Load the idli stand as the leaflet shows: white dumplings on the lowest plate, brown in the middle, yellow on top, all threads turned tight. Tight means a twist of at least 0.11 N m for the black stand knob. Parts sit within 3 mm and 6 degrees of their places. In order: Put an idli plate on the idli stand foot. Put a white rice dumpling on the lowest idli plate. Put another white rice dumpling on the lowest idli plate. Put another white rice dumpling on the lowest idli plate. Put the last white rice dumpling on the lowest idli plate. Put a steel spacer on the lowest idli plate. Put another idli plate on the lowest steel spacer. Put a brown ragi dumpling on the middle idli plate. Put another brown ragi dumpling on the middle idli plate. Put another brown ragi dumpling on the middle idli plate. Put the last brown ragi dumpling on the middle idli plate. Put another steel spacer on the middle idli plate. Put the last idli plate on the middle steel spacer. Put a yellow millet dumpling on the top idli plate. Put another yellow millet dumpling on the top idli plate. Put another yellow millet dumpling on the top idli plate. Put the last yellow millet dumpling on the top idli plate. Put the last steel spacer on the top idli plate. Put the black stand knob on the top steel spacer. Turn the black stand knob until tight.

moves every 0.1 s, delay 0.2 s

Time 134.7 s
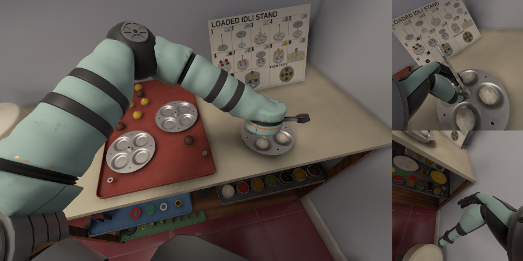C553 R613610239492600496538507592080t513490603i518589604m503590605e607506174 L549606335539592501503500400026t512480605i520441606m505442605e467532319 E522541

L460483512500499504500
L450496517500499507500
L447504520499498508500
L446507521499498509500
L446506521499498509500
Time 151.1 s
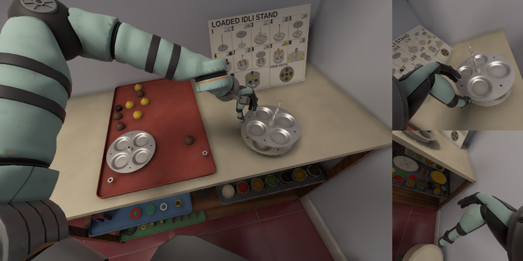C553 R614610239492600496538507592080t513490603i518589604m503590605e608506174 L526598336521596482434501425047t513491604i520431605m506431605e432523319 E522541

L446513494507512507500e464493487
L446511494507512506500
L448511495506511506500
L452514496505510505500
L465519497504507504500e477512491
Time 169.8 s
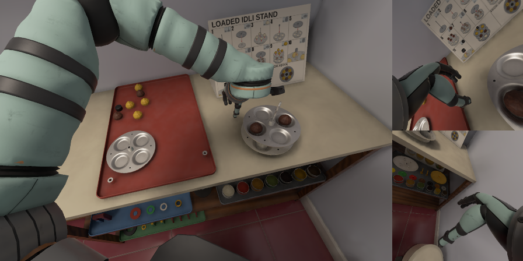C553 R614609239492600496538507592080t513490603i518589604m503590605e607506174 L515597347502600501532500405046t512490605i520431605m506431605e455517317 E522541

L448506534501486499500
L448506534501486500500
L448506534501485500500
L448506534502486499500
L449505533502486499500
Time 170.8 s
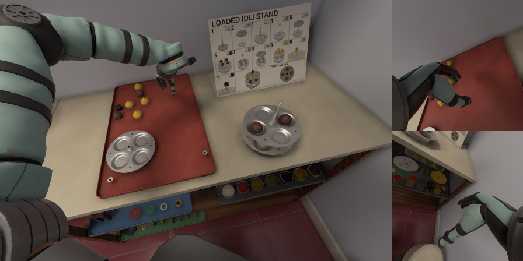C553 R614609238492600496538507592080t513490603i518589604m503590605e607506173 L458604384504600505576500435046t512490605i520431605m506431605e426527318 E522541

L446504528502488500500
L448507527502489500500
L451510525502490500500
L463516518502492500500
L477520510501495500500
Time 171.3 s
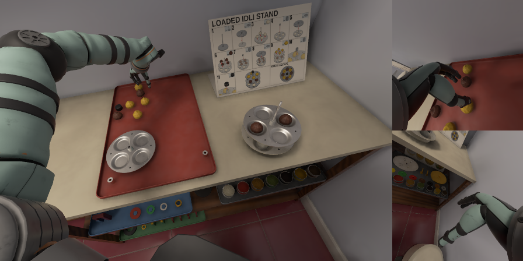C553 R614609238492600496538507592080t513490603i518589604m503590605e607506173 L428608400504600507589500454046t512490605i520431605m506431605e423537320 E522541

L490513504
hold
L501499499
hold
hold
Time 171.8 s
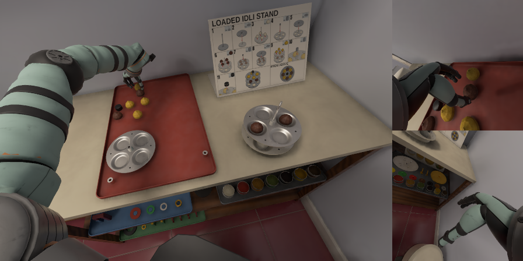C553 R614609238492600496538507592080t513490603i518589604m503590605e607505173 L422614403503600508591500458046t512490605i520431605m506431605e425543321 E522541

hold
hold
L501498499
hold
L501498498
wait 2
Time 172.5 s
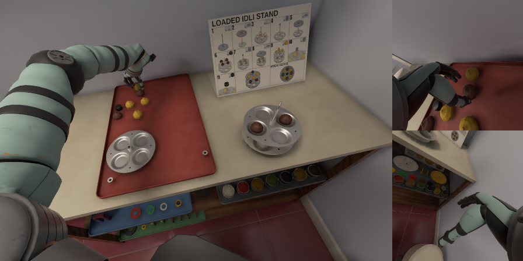C553 R614609238492600496538507592080t513490603i518589604m503590605e607506173 L422614403503600508591500458046t512490605i520431605m506431605e425543321 E522541

L500508499
L501518499t501497500i500503500m500503500
L500519500t501491500i500509500m500508500
L500515499t500488500i500512500m500512500
L499507498t500488500i500512500m500512500
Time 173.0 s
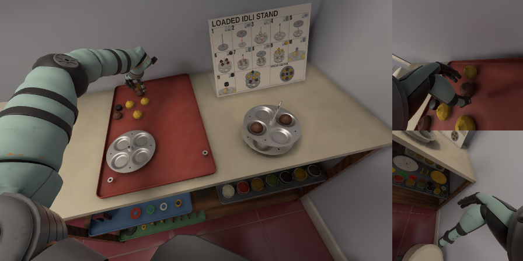C553 R614609238492600496538507592080t513490603i518589604m503590605e607506173 L423619403503600508591500458044t512489605i520433605m506432605e427548322 E522541

Lt500499500i499499500m499500500
L500500498t500495499i499500500m499500499
Lt501493498i499500499
Lt501491498i499505499m500505499
Lt500492499
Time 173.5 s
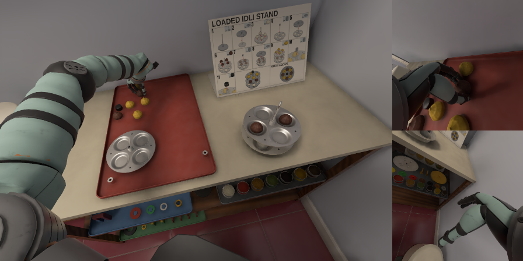C553 R614609238492600496538507592080t513490603i518589604m503590605e607506174 L423622403503600508591500458033t513484605i520438606m505437605e428550322 E522541

Lt500493499
hold
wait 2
L500489499
L501478498
L510470494501503500500
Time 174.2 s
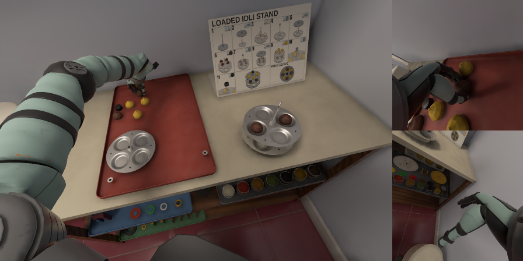C553 R614609238492600496538507592080t513490603i518589604m503590605e607506173 L423622403503600508591500458030t513482604i520440605m505439605e427549321 E522541

L521468489500507500500
L535472484500511500500
L546479479500514500500
L552484477499516500500
L553487477499517500500
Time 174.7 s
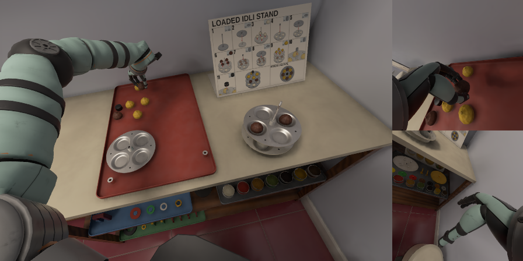C553 R614609238492600496538507592080t513490603i518589604m503590605e608506173 L432609399504600509586501449029t513482604i519440605m505440605e423536320 E522541

L553489477499517499500
L554490476499517499500
L554490476500517500500
L554490476500517500500
L554490476499517499500
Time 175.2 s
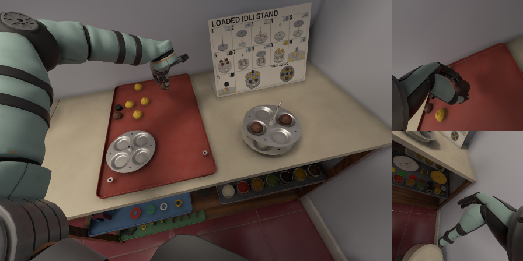C553 R614609238492600496538507592080t513490603i518589604m503590605e607506173 L464602386506600507563501423029t513482604i519441605m505440605e427526318 E522541

L554491476499517499500
L553491476500517500500
L552491476500517500500t499494499i500503500m500503499
L552491475499517499500
L552492475499517499500
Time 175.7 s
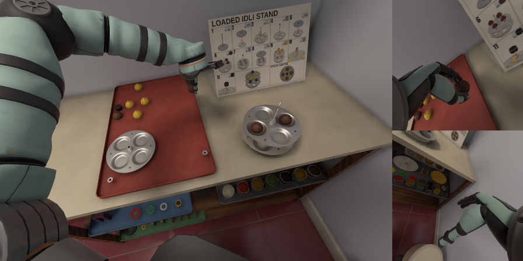C553 R614609238492600496538507592080t513490603i518589604m503590605e607506173 L495598373508600505535502406029t513482604i519441605m505440605e439522319 E522541

L552491475500517499500
L551491475500517499500
L551493474500517499500
L551495473500517500500
L548497474500517500500
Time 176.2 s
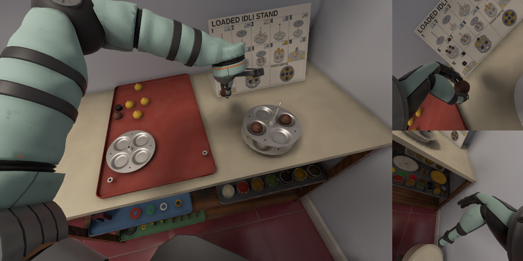C553 R614609238492600496538507592080t513490603i518589604m503590605e607506174 L524594359509600501503501400028t512482604i520441606m505440605e455521319 E522541

L545500475500516499500
L534509481500511499500
L521515488500507499500
L509511494500504499500
hold
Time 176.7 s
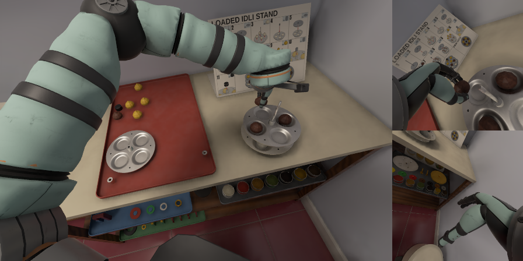C553 R613609238492600496538507592080t513490603i518589604m503590605e607506174 L548596347508600498477500403028t512482604i520441606m505440605e469526317 E522541

hold
L498498500500500499500
hold
L499500499
L499506499
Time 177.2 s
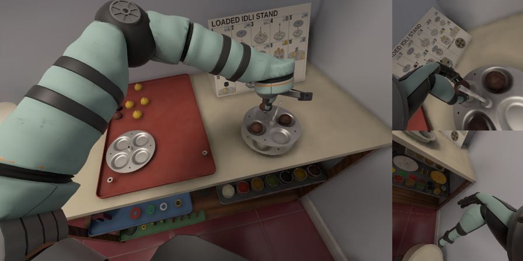C553 R613609238492600496538507592080t513490603i518589604m503590605e607506174 L549599346509600498474501403028t512482604i520441606m505440605e469527317 E522541

L498512500
L498513500
L499510499t501496499i500502499m500502499
L499505499t500499500i500501500m500501500
Lt500501500i500499500m500499500
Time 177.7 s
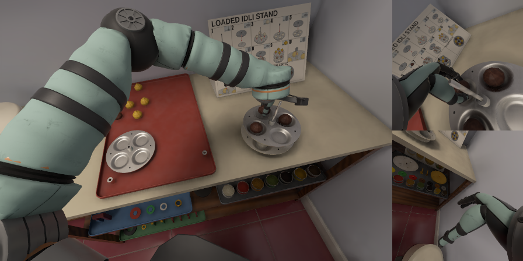C553 R613609238492600496538507592080t513490603i518589604m503590605e607505174 L549604346509600498474501403028t512482604i520441606m505440605e470530317 E522541

Lt500501500i500498500m500498500
Lt500502500i500498500m500498500
Li500498500m500498500
Lt500502500i500498500m500498500
L499497499t500502500i500497500m500497500
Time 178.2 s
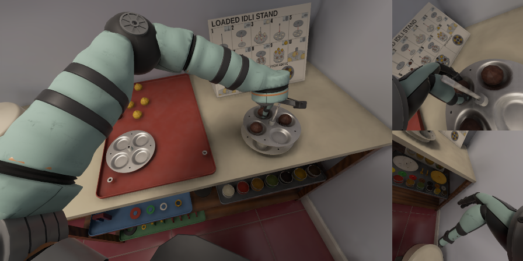C553 R613609238492600496538507592080t513490603i518589604m503590605e607505174 L549605346509600498474501403033t512484604i520439605m505438605e470531318 E522541

L499495499t500502500m500498500
L499493499t501503500i500496500m500498500
L499493499
L498495500m500499500
L498497500
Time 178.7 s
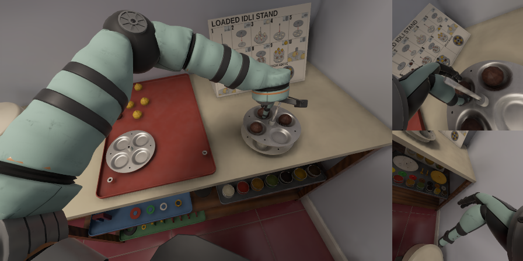C553 R613609238492600496538507592080t513490603i518589604m503590605e607505174 L549603346509600498474501403040t512487604i520435606m505434605e470530317 E522541

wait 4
L498498499
hold
hold
hold
L498487499
L494476500500499500500t500502500i500498500m500497500
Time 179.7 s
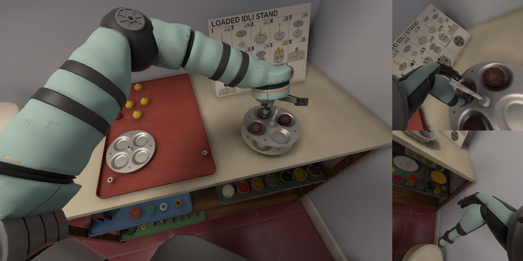C553 R613609238492600496538507592080t513490603i518589604m503590605e607505174 L549603346509600498474501403042t512488604i520433605m505434605e470529317 E522541

L479477502501495500500t500503500
L462483503501491501500i500498500
L449492505500488501500
L442501506500486501500
L440506507500486501500
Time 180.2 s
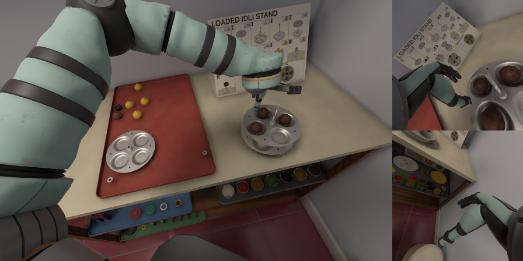C553 R613609239492600496538507592080t513490603i518589604m503590605e607506174 L535594348509600500486502401047t512490604i520431605m505431605e458520318 E522541

L439507507500486502500
L439508507500486502500
L440508507500486502500
L440508508500487502500
L440508509501487502500
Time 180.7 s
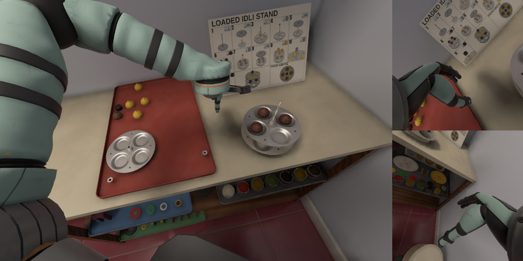C553 R614609238492600496538507592080t513490603i518589604m503590605e607506174 L506598351508600503510502400047t512491604i520431605m505431605e441518318 E522541

L440507509501488502500
L440507509500488502500
L440507509500489502500
L441506509500489502500
L442505509500490501500
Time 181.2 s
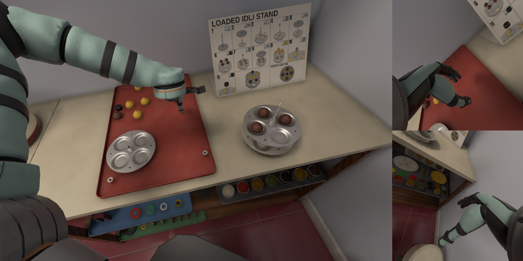C553 R614609238492600496538507592080t513490603i518589604m503590605e607506174 L470603357504600505534504406047t512491604i520431605m505431605e416519312 E522541

L441504509500491501500
L441505509500491502500
L442505509501491502500
L442504510501491502500
L442505509500492501500
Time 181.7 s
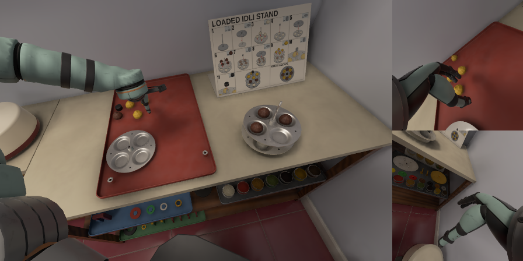C553 R614609238492600496538507592080t513490603i518589604m503590605e608506174 L437606363501600506550505414047t512491604i520431605m505431605e398523302 E522541

L443506508500493501500
L447508508501494502500
L460512506501495501500
L473514504500496501500e497510501
L486508502
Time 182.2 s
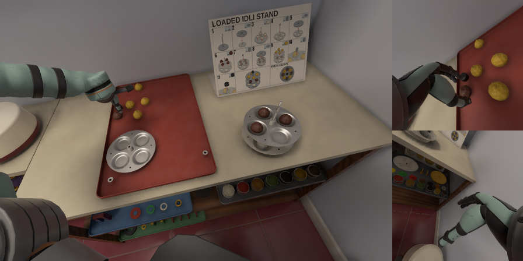C553 R614609239492600496538507592080t513490603i518589604m503590605e608506174 L410610367498600506560506420047t512491604i520431605m505431605e389526295 E522541

hold
hold
hold
hold
L500499499
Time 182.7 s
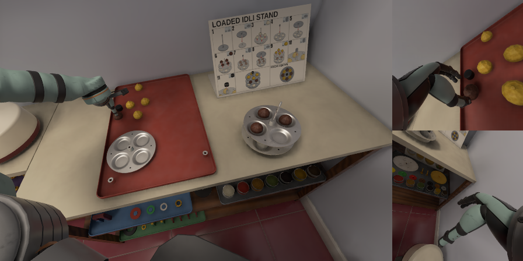C553 R614609239492600496538507592080t513490603i518589604m503590605e608506174 L405614368497600505562506422047t512491604i520431605m505431605e388529295 E522541

L500505499
L500514499
L499518499t500494500i500506500m500506500
L499517499t500488500i500511500m500511500
L500511499t500488500i500512500m500512500
Lt500489500m500511500
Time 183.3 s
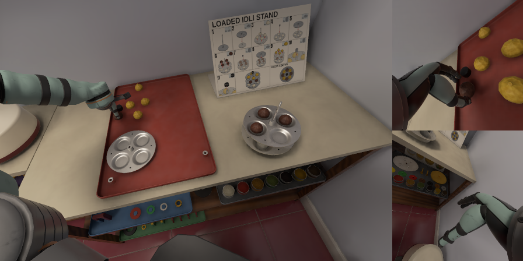C553 R614609239492600496538507592080t513490603i518589604m503590605e608506174 L405620368497600505562506422045t512490604i520432606m505432605e390531297 E522541

Lt501498499i499502499m500500499
L500500499t502494498i499502498m500501498
Li499502499m500500498
Lt501491499i500505499m500504499
Li500506500
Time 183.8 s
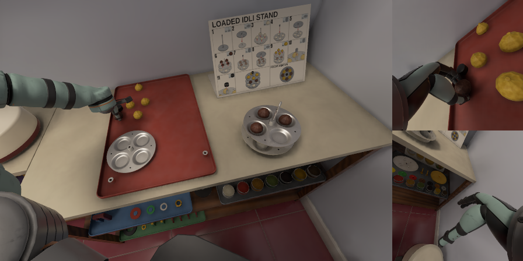C553 R614609239492600496538507592080t513490603i518589604m503590605e608506174 L405623368497600505562506422032t512484604i520439605m505439605e391532299 E522541

hold
hold
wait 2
L500488499
L503477499500501500500
L517472499501506500500
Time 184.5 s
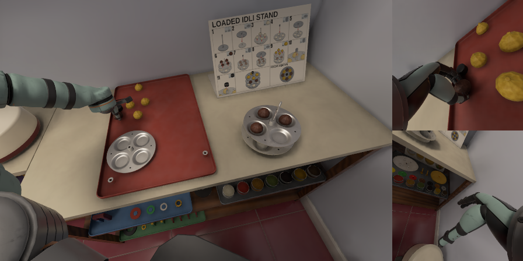C553 R614609239492600496538507592080t513490603i518589604m503590605e608506174 L405621368497600505562506422028t513482604i520441606m506441605e390532298 E522541

L533472499501513500500
L546476497500518500500
L556481494499522500500
L560484490499523500500e511492509
L560485487500523499500
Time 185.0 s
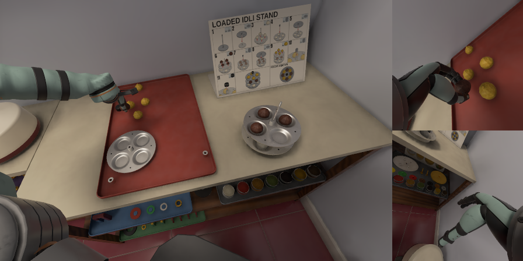C553 R614609239492600496538507592080t513490603i518589604m503590605e608506174 L425608367498600506539506408028t513482604i520441606m506441605e390528296 E522541

L559486483500523499500
L557486479500523499500
L556487475500523499500
L555487473500522499500
L555488471499521500500e520491514
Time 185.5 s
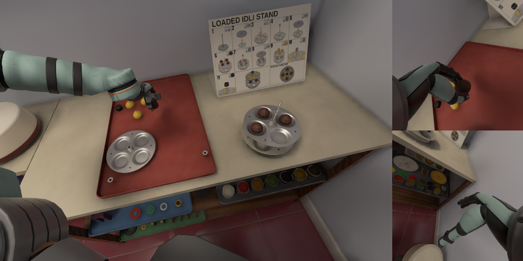C553 R614609239492600496538507592080t513490603i518589604m503590605e608506174 L454602359501600507501507400028t513482604i520441606m506441605e395525300 E522541

L554488469499521500500e524490515
L554488469500522499500e524491514
L554488468500521499500
L553489468499521500500
L554489470499522499500
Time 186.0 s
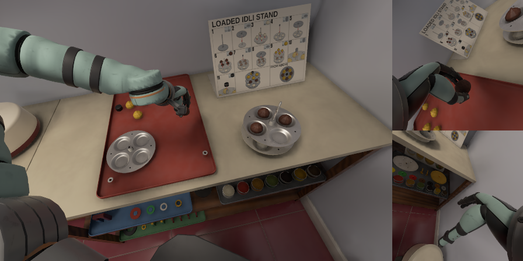C553 R614609238492600496538507592080t513490603i518589604m503590605e607505174 L487595341504600506458507410028t513482604i520441606m506441605e409519309 E522541

L555490471499522499500
L556490473499521499500
L557490476500521499500e546493510
L558492480500522499500
L561494485500523499500
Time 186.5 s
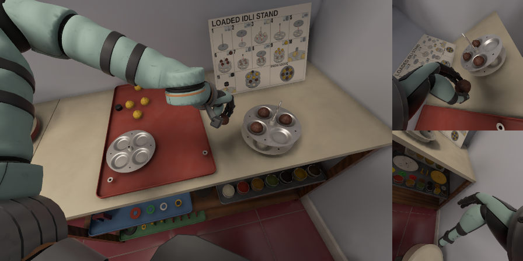C553 R614609238492600496538507592080t513490603i518589604m503590605e607506174 L518590326505600503425506434028t513482604i520441606m506441605e431516316 E522541

L561497489499523499500
L557502495499521499500
L550509499500518498500t499494499
L535519501500513498500
L520525502500507498500
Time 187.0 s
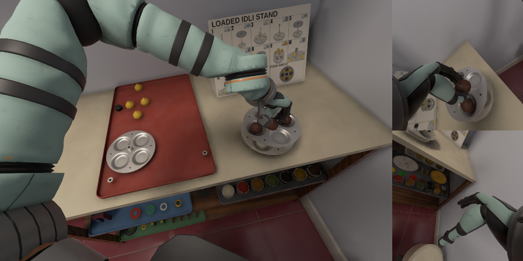C553 R613610239492600496538507592080t513490603i518589604m503590605e607506174 L549591322505600500405505468028t513482604i520441606m506441605e457519318 E522541

L508517501500503499500
hold
hold
hold
L499507500
